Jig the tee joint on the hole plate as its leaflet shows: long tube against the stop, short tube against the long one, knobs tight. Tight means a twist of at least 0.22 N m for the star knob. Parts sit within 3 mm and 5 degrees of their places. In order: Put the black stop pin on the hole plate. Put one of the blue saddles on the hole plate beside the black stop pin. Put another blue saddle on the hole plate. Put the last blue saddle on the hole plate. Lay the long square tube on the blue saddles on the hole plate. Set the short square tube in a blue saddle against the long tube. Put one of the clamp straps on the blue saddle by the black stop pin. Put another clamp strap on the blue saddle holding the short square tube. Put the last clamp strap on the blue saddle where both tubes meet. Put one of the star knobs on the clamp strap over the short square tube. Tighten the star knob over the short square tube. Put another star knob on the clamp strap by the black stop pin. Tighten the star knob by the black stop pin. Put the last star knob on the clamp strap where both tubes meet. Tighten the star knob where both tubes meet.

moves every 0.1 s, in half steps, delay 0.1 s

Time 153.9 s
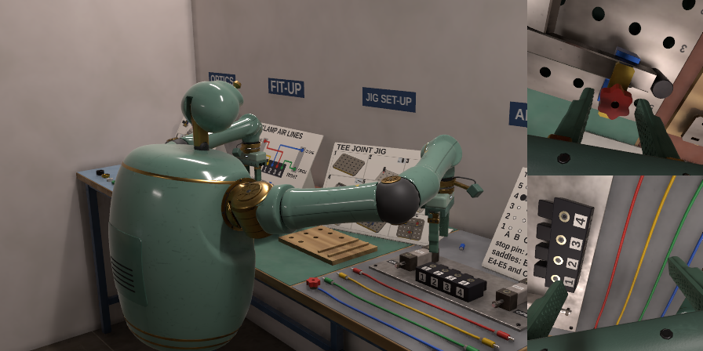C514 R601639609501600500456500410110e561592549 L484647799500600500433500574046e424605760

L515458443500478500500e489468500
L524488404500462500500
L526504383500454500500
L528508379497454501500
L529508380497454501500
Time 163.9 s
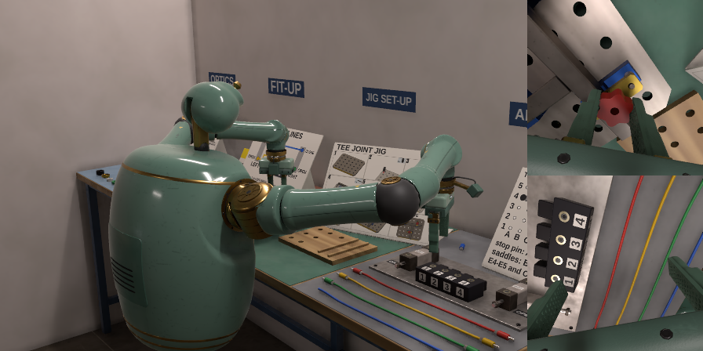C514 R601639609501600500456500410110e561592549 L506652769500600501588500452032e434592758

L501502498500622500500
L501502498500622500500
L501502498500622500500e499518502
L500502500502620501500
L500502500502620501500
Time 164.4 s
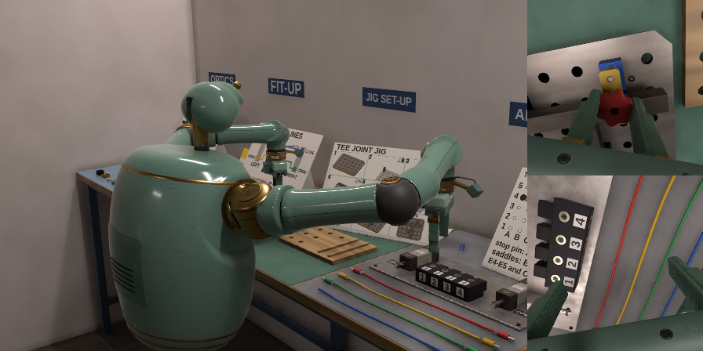C514 R601639609501600500456500410110e561592549 L506652768500600500497500400032e434597759

L498502499500620500500
L498502499503620499500
L498502499503620499500
L498502499503622499500
L498502499501620498500
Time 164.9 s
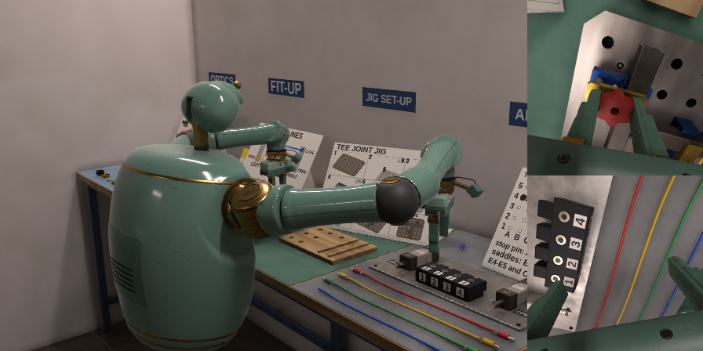C514 R601639609501600500456500410110e561592549 L506652768500600500410500456032e434604759

L500502500501620498500
L499502502501620498500
L499502502501620498500
L499502502501620498500
L499502502501620498500e498518499
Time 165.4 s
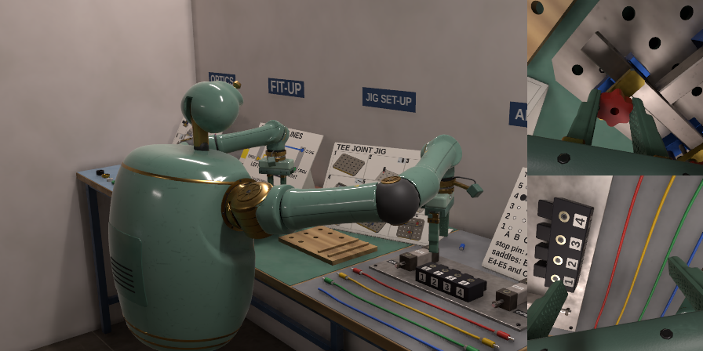C514 R601639609501600500456500410110e561592549 L505652768500600500420500560032e435610759

L499502502501610498500
L500502500501572498500
L500502500501530498500
hold
hold
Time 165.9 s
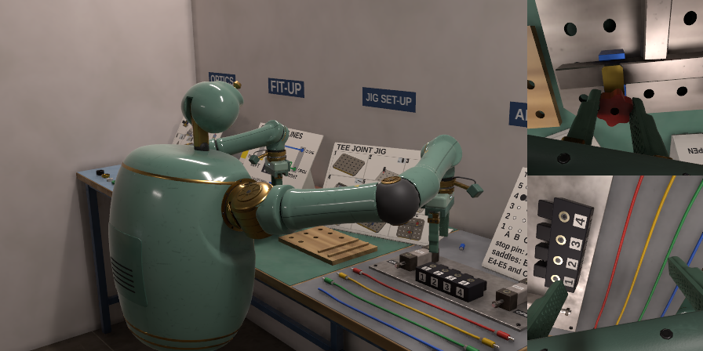C514 R601639609501600500456500410110e561592549 L505652768500600501472499596032e435612759

L500502500501500498513
hold
hold
hold
L500498500500492500500
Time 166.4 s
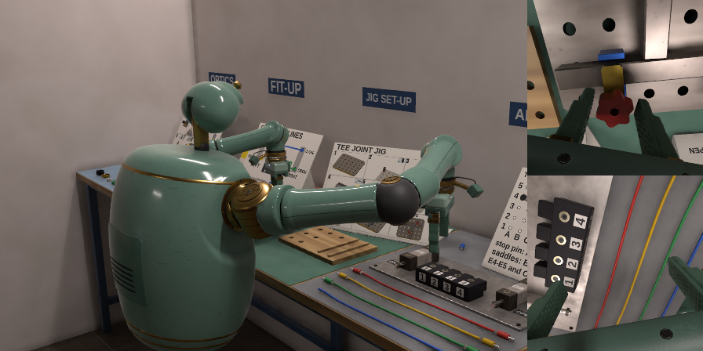C514 R601639609501600500456500410110e561592549 L505652768500600501472499596045e435613759

L500498500500450500500
L500498500500404500500
L498500499500382500500
L498498499498378499500
L500498500498378499500
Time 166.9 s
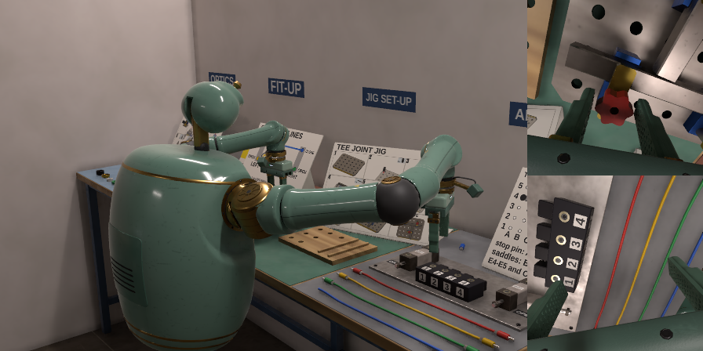C514 R601639609501600500456500410110e561592549 L505652768500600501424499565045e435609759

L500498500500378500500
L500500500500376500500
L498498499500376500500
L498498499500376500500
L499498497500378500500
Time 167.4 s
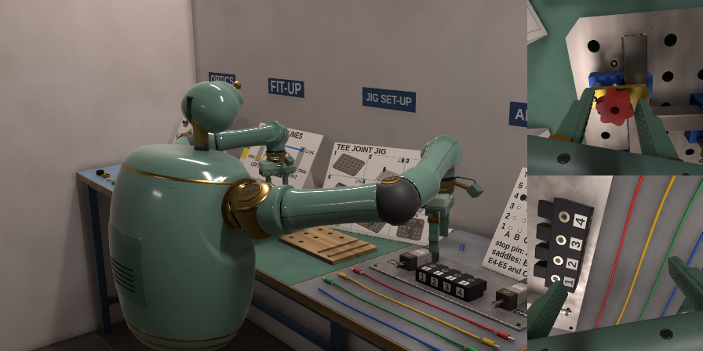C514 R601639609501600500456500410110e561592549 L505652768500600501413501450045e434602759

L501498498498378499500
L500498500498378499500e499472497
L500500500500378500500
L498498499500378500500
L498498499500378500500
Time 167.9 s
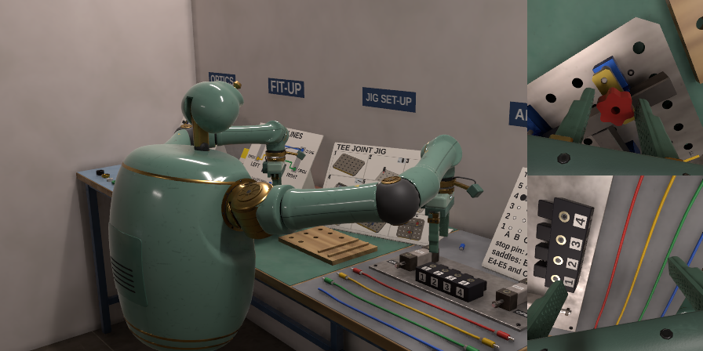C514 R601639609501600500456500410110e561592549 L506652768500600501507501400045e434595759

L498498499498376499500
L500498500498376499500
L500498500500378500500e505470493
L500498500500378500500
L500498500500378500500
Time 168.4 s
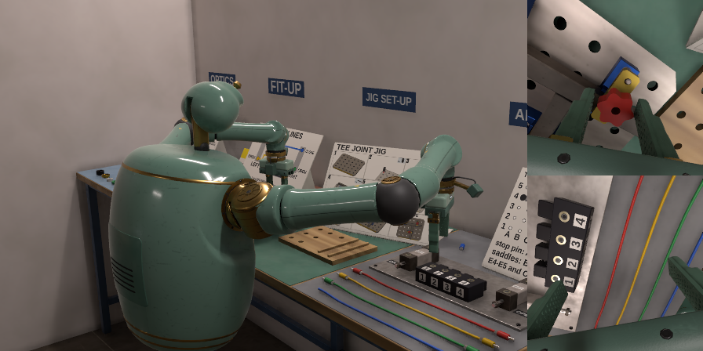C514 R601639609501600500456500410110e561592549 L506652768500600501589500454045e434590758

L498498499500378500500
L498498499500380500500
L500498500501394498500
L500500500501416498460e507478492
L498500499500452500460
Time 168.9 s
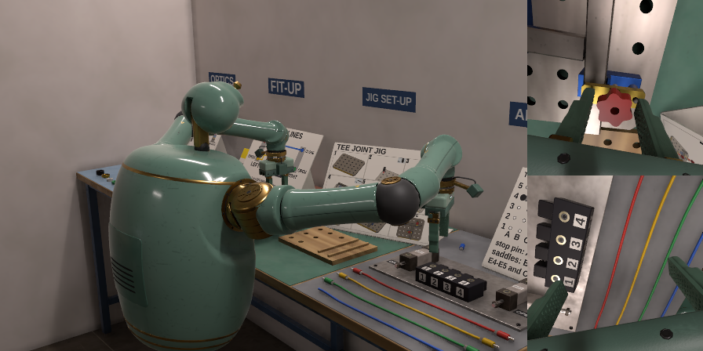C514 R601639609501600500456500410110e561592549 L506652768500600501578499562045e436582755

L498498499500482500460
L500498500500498500490
L500498500500510500490
L500498500500550500490
L500498500500594500500
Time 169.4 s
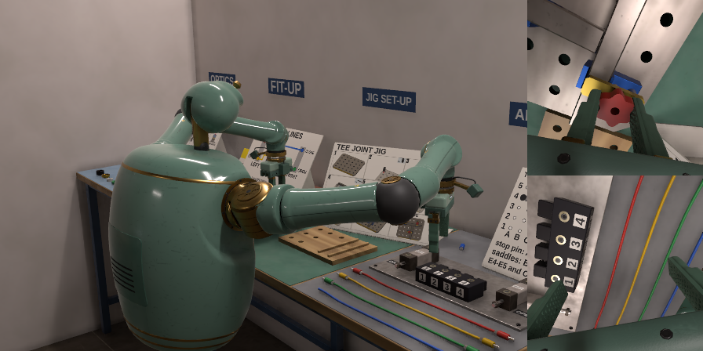C514 R601639609501600500456500410110e561592549 L506652768500600501573499568032e436582755

L500498500500614500500
L500498500500620500500
L500498500500620500500
L500498500500618500500
L498498499500618500500e500518504
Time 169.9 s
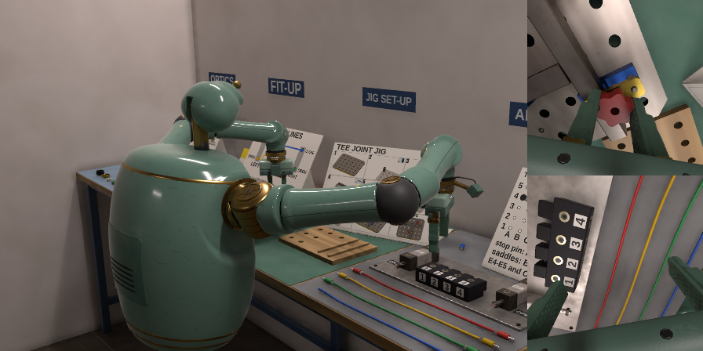C514 R601639609501600500456500410110e561592549 L506652768501600501596500471032e434590758

L498498499502618501500
L498498499502620501500
L500498500502620501500
L500498500502620501500
L500498500502618501500
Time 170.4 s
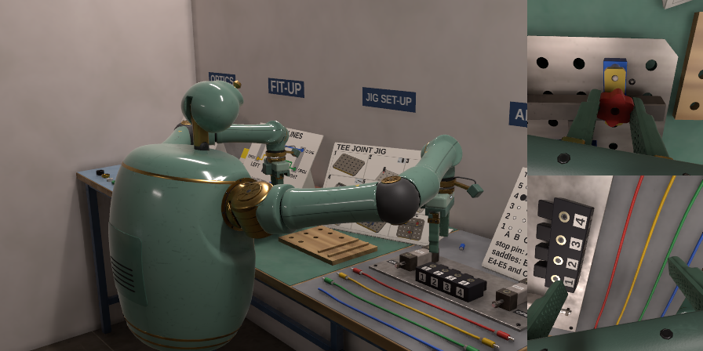C514 R601639609501600500456500410110e561592549 L506652768500600500518500402032e434596759

L498498499503618499500
L498498499501618498500
L500498500503618499500
L500498500503618499500
L500498500501620498500
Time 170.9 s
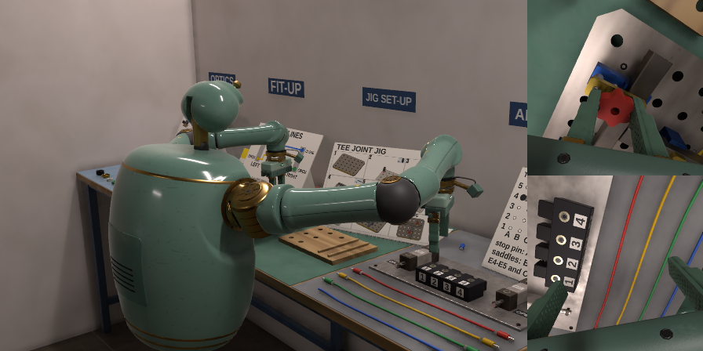C514 R601639609501600500456500410110e561592549 L506652768500600501421500438032e434603759

L500498500501618498500
L500498500501620498500e502516501
L500498500501620498500
L500498500501620498500
L500498500501620498500
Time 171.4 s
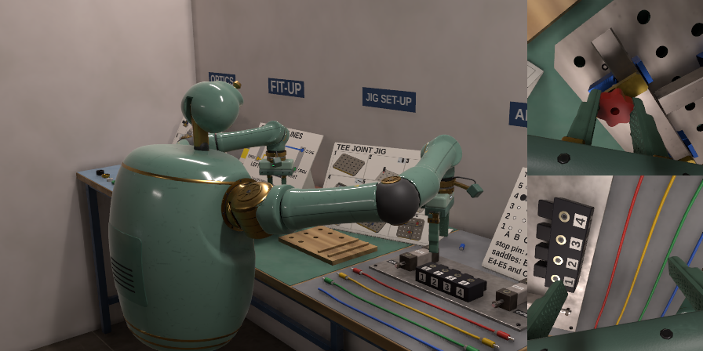C514 R601639609501600500456500410110e561592549 L505652768500600500409500541032e435608759

L500498500501620498500
L500498500501610498500
L501498498501570498500
L501498498500526500500
L501498498500506500500
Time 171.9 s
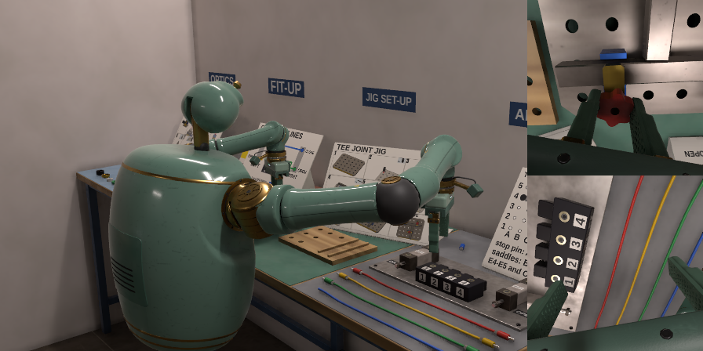C514 R601639609501600500456500410110e561592549 L505653768500600501471499596032e435613759

hold
hold
L500496500500498500512
hold
hold
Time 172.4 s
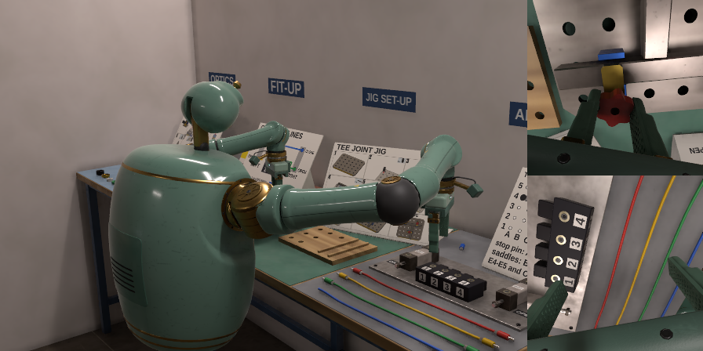C514 R601639609501600500456500410110e561592549 L506652768500600501472499596044e436612759

hold
L500500500499492497500
L500500500499450497500
L498500499500406500500
L499500497499382502500
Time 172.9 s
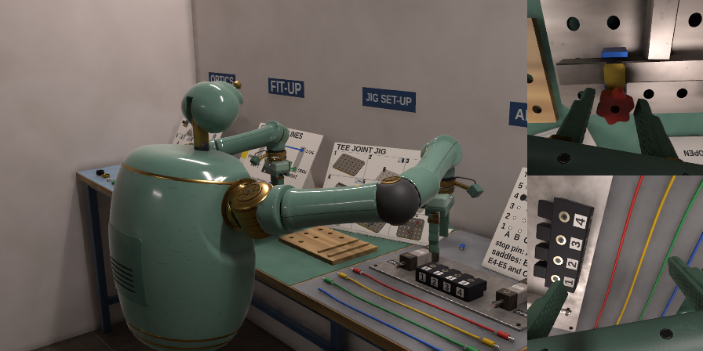C514 R601639609501600500456500410110e561592549 L506652769501600501458500591044e435612759

L499498497500378500500
L500498500500378500500
L500498500500376500500
L498498499498378499500
L498498499498378499500
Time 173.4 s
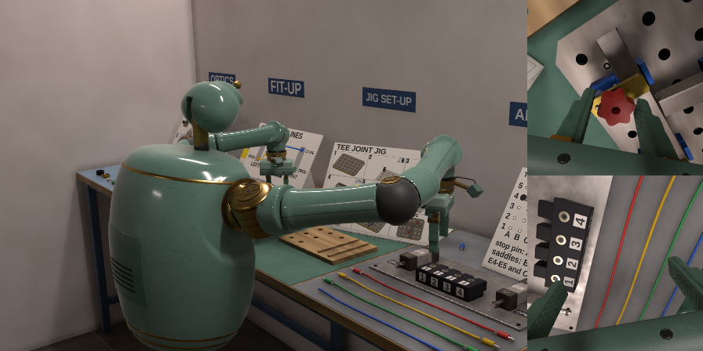C514 R601639609501600500456500410110e561592549 L506652768500600501400500492044e434604759

L498500499500378500500
L500498500500378500500
L500498500500378500500
L498498499500378500500
L498500499500378500500e497470497
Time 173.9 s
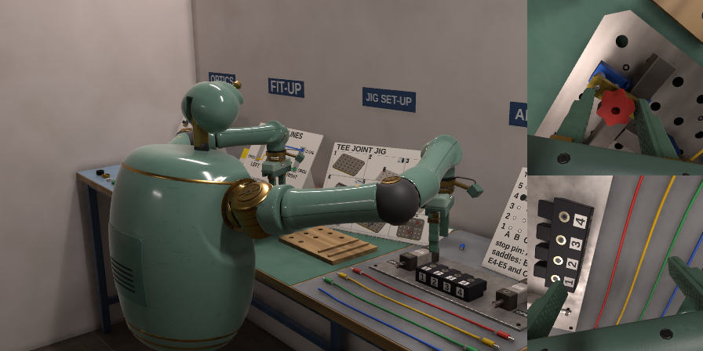C514 R601639609501600500456500410110e561592549 L506652768500600501464501407044e434598759

L498498499498378499500
L500498500498378499500
L500498500500378500500
L498500499500378500500
L498498499500378500500
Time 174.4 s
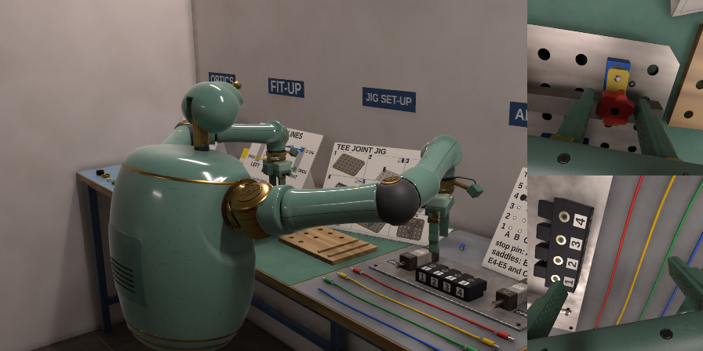C514 R601639609501600500456500410110e561592549 L506652768500600501568501427044e434592758

L498498499498376499500
L500498500498376499500e505470493
L500500500500378500500
L498498499500382500500
L498498499500396500500
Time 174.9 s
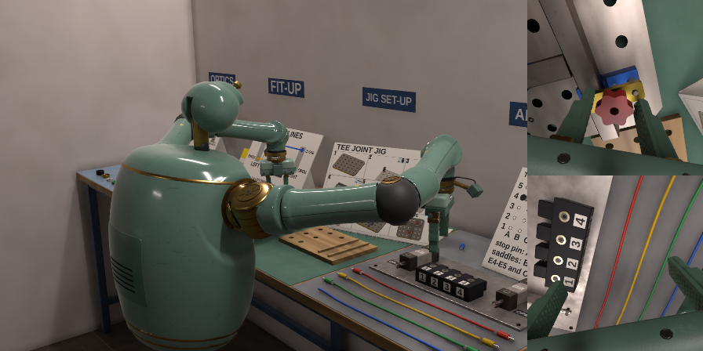C514 R601639609501600500456500410110e561592549 L506652768500600500598500520044e436586756

L498498499500416500460
L500498500500450500460
L498500499501482498460
L500500500500500500500
hold
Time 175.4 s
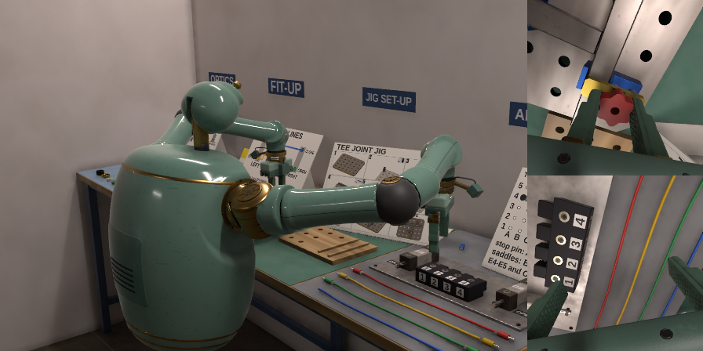C514 R601639609501600500456500410110e561592549 L506652768500600501572500570032e436582755

hold
L498498499500500500510
hold
L500498500500500500460
L500500500
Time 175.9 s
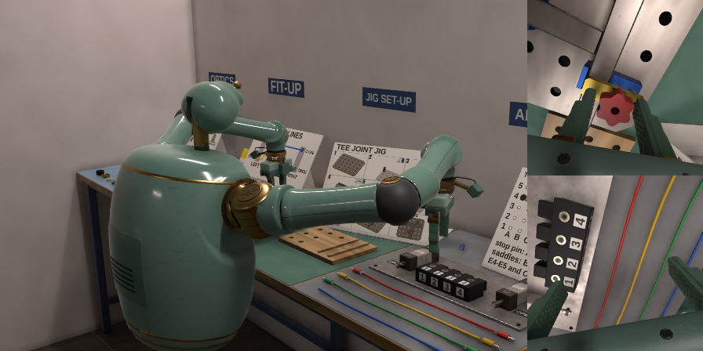C514 R601639609501600500456500410110e561592549 L505652768500600501571500570042e436582755

hold
hold
L500500500500508500500
L500500500500548500500
L500500500500592500500
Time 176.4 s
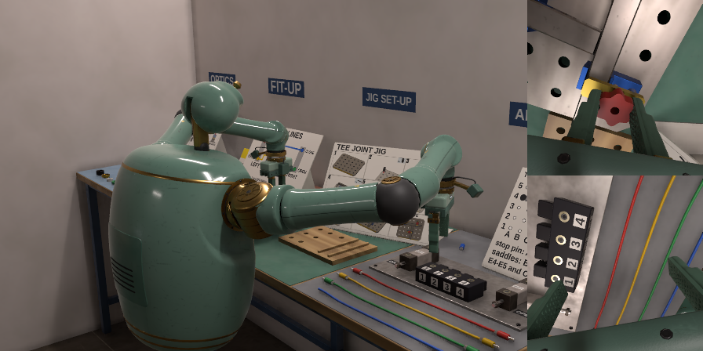C514 R601639609501600500456500410110e561592549 L506652768500600501580500560032e436583755

L500500500500612500500
L501500498500616500500
L501500498500618500500
L499500497500618500500
L499500497500618500500
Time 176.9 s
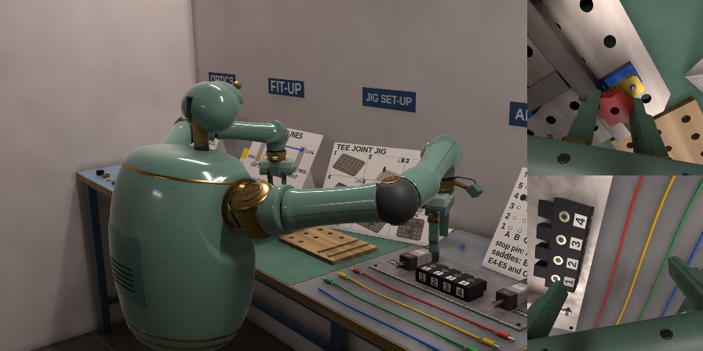C514 R601639609501600500456500410110e561592549 L506652768500600501592500460032e434591758

L499500497500618500500
L498500499499616502500e501518503
L498500499500618500500
L498500499500618500500
L498500499500618500500
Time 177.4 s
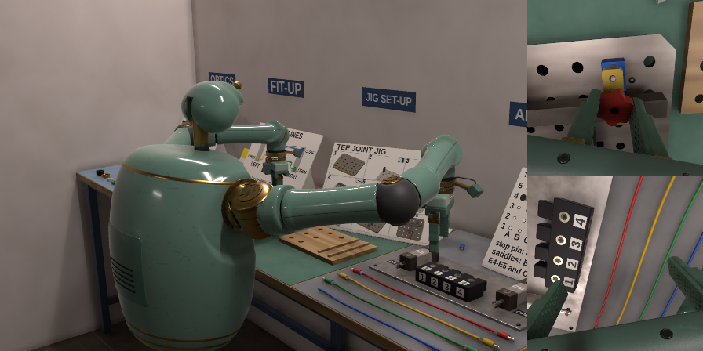C514 R601639609501600500456500410110e561592549 L506652768500600501519500402032e434595759

L498500499500618500500
L498500499500616500500
L498500499500616500500
L498500499500616500500
L498500499500618500500
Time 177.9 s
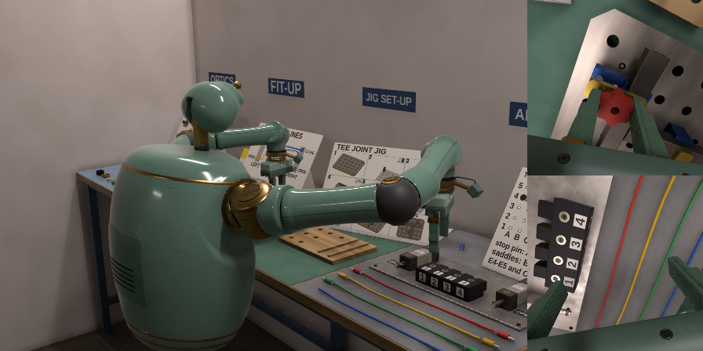C514 R601639609501600500456500410110e561592549 L506652768500600500416500445032e434603759

L498500499500616500500
L498500499500616500500e500516500
L498500499500618500500
L500500500500618500500
L500500500500618500500
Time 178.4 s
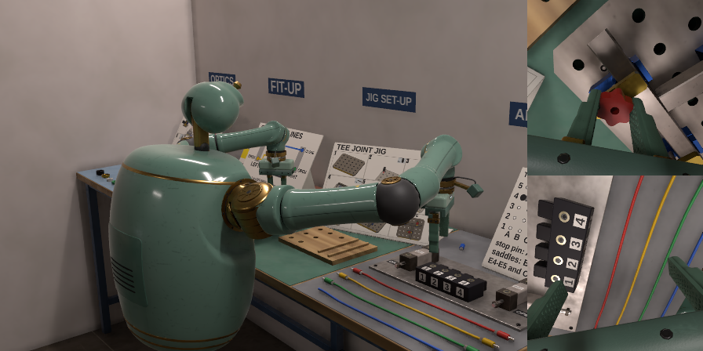C514 R601639609501600500456500410110e561592549 L505652768500600501412499547032e435609759

L499500502500618500500
L500500500500618500500
L500500500500616500500
L500500500498608499500
L500500500500570500500
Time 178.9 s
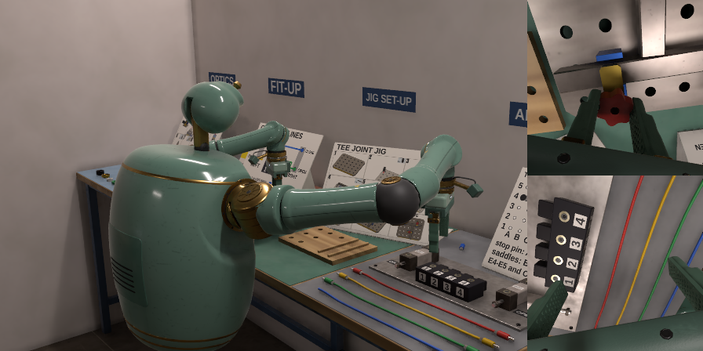C514 R601639609501600500456500410110e561592549 L505652768500600501497499600032e436615758

L500500500500528500500
hold
hold
L500500500500500500513
hold
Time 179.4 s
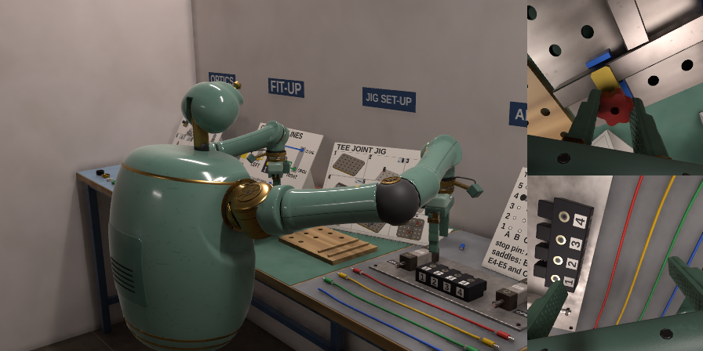C514 R601639609501600500456500410110e561592549 L505652768500600501510499600032e436616758

hold
hold
L499498497500490500500
L498498499500450500500
L498498499500404500500
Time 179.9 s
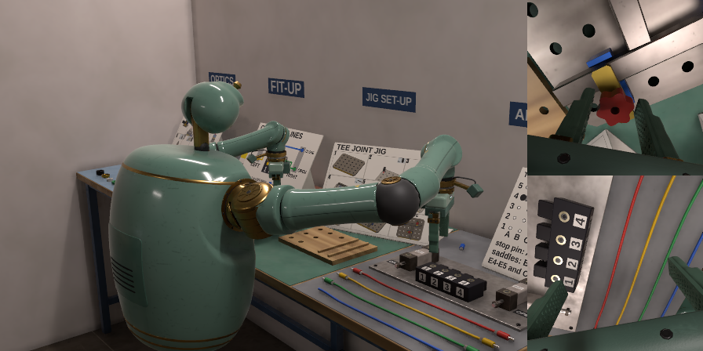C514 R601639609501600500456500410110e561592549 L506653768500600501503499600045e436616758

L498498499500382500500
L500498500500378500500
L500500500500378500500
L500500500500378500500
L498498499500378500500
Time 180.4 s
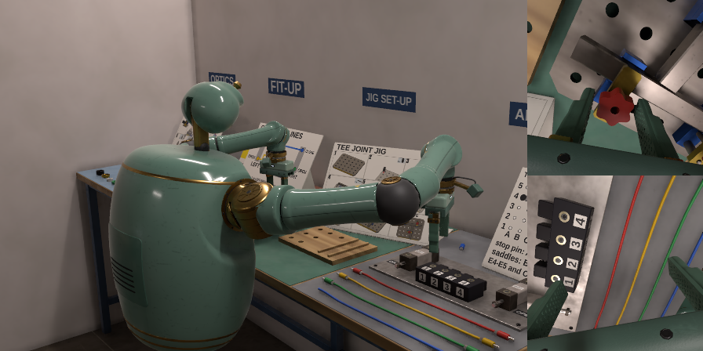C514 R601639609501600500456500410110e561592549 L506653768499600501409499541045e435608759

L498498499500378500500
L498498499500376500500
L500498500500376500500
L500498500500378500500
L499498497500380500500
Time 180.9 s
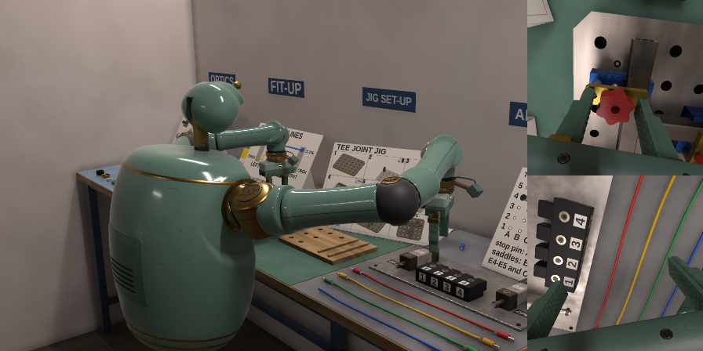C514 R601639609501600500456500410110e561592549 L506653768500600500424500435045e434602759

L498498499500378500500
L498498499500378500500
L500500500500376500500
L500500500500378500500
L500498500500378500500e504470495
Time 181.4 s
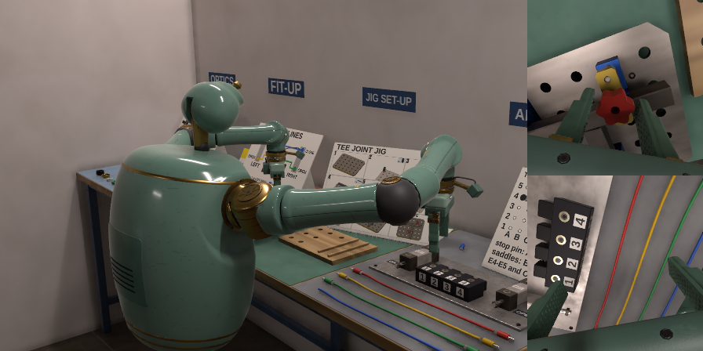C514 R601639609501600500456500410110e561592549 L506653768500600501526501403045e434596759

L498498499500378500500
L498498499500376500500
L499498497500378500500
L500498500500378500500
L500500500500382500500
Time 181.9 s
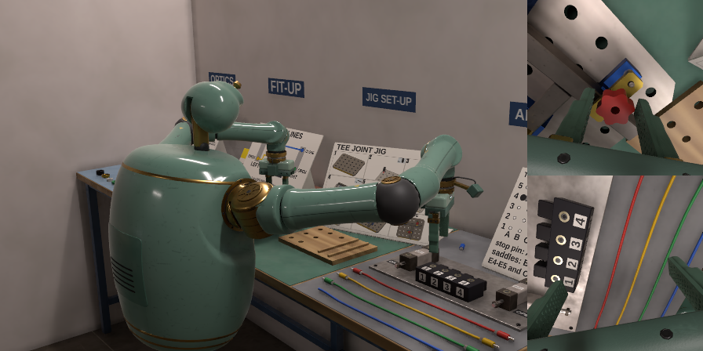C514 R601639609501600500456500410110e561592549 L506653768499600501598501481045e435589757

L498500499500394500500
Re500502500 L499498497500416500500e503474493
L498498499501452498500
L500498500501482498460
L498500499500498500460
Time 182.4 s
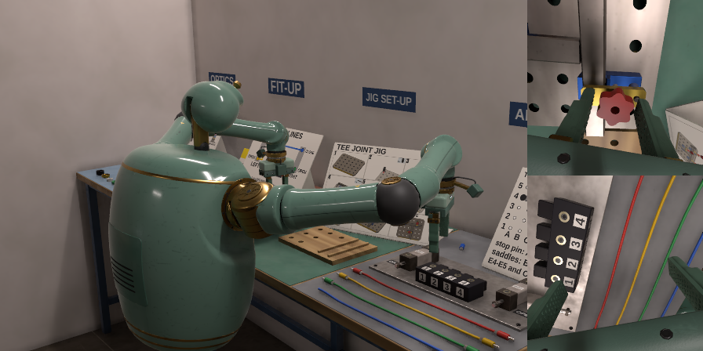C514 R601639609501600500456500410110e561593549 L506653768500600501591500542036e436585756

L500498500500500500464
hold
L498498499500510500500
L498500499500550500500
L498500499500592500500
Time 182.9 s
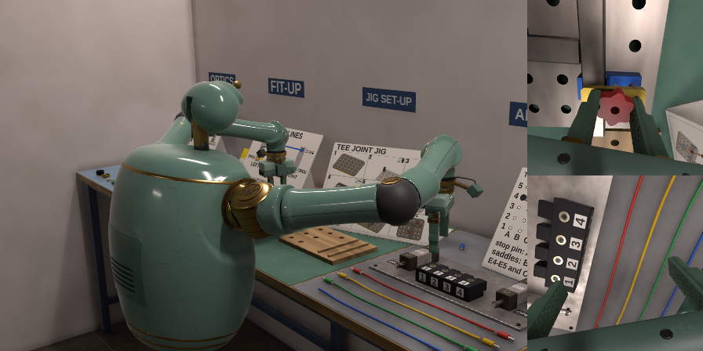C514 R601639609501600500456500410110e561593549 L506653768500600501596500528032e435586756

L498500499500614500500
L498500499500620500500
L500500500500620500500
L500498500500620500500
L498498499500618500500
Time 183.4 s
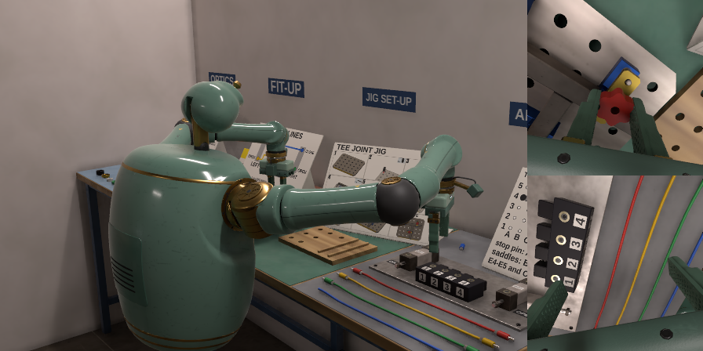C514 R601639609501600500456500410110e561593549 L506653768500600500571500430032e434593758

L498498499500620500500
L498498499500620500500
L498498499500618500500e499516502
L500498500500618500500
L500498500500620500500
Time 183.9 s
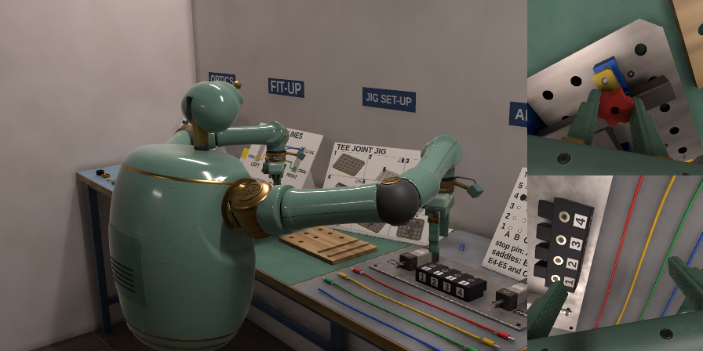C514 R601639609501600500456500410110e561593549 L506653768500600500470500405032e434599759

L498498499500618500500
L498498499500618500500
L498498499500620500500
L498498499500620500500
L498498499500620500500
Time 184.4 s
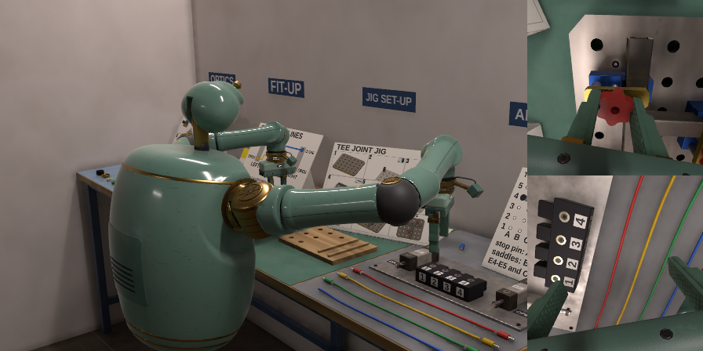C514 R601639609501600500456500410110e561593549 L506653768500600500402500482032e434605759

L500498500500620500500
L500498500500618500500
L498498499500620500500
L498498499500620500500
L498498499500620500500
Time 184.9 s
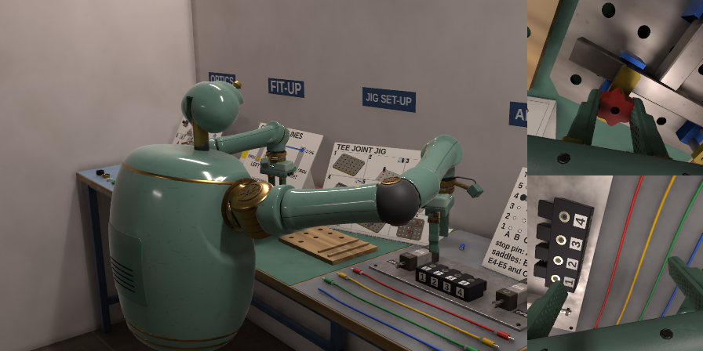C514 R601639609501600500456500410110e561593549 L506653768500600501439499579032e435612759

L500498500500620500500
L500498500500612500500
L498498499500570500500
L498498499500526500500
hold
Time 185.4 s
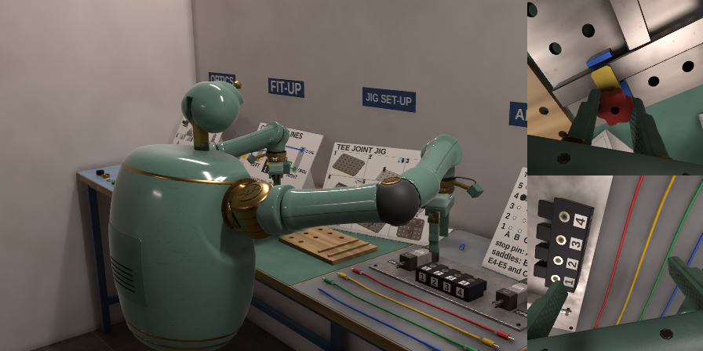C514 R601639609501600500456500410110e561593549 L506653768500600501509499600032e436617758

hold
L498498499500500500512
hold
hold
hold
L500500500500490500500
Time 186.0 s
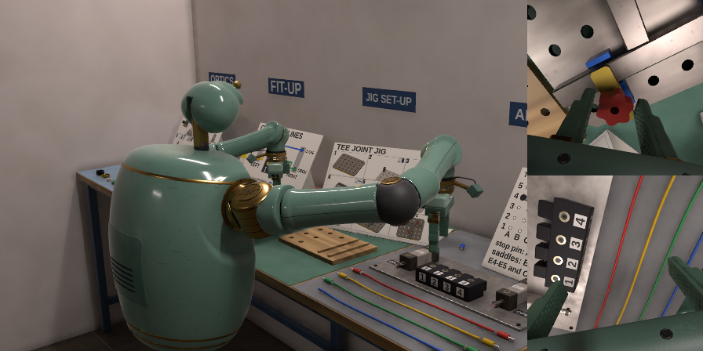C514 R601639609501600500456500410110e561593549 L505653768500600501510499600044e436617758

L501500498500450500500
L500500500500406500500
L498498499500382500500
L498498499500376500500
L498498499500376500500
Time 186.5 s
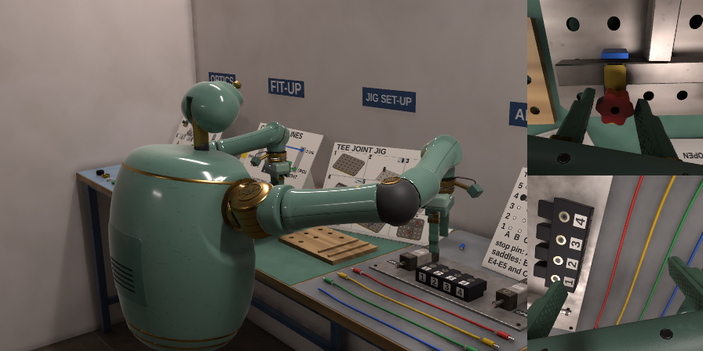C514 R601639609501600500456500410110e561593549 L506653768500600501444499583044e435612759

L500498500500378500500
L500498500500378500500
L498498499500376500500
L498498499500378500500
L498498499500378500500
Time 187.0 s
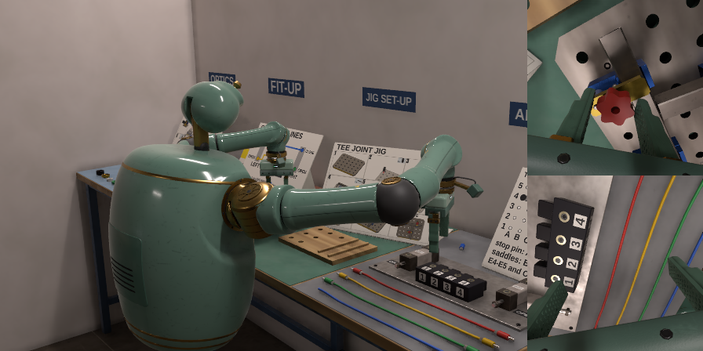C514 R601639609501600500456500410110e561593549 L506653768500600501400500497044e435606759

L500498500500378500500
L498500499500378500500e498470499
L498500499500378500500
L498498499500378500500
L500498500500376500500
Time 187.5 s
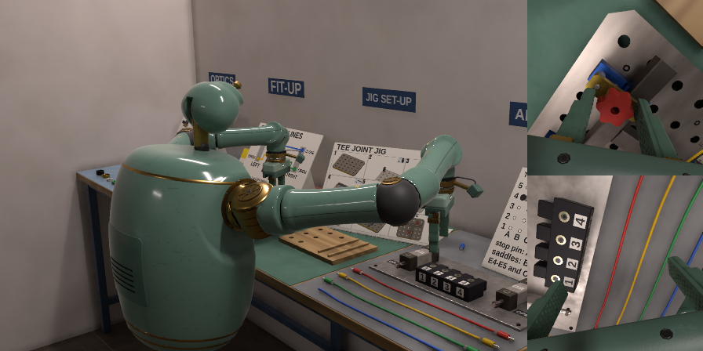C514 R601639609501600500456500410110e561593549 L506653768500600501470501405044e434598759

L500498500500376500500
L498498499500378500500
L498498499500380500500
L500498500500378500500
L500498500500376500500e507472494
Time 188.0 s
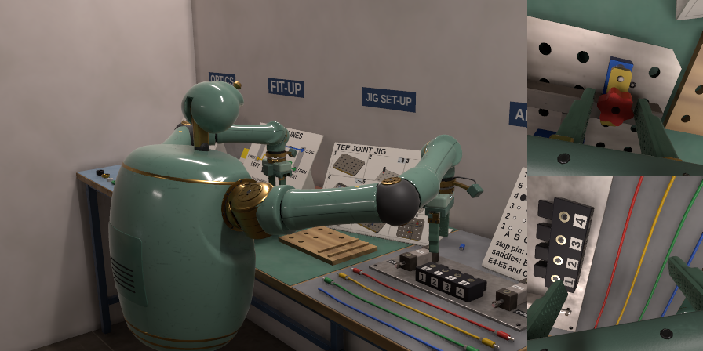C514 R601639609501600500456500410110e561593549 L505653768499600501573501432044e435592758

L499500497500376500500
L498498499500380500500
L498498499500396500500
L498498499500416500500
L500498500501452498500
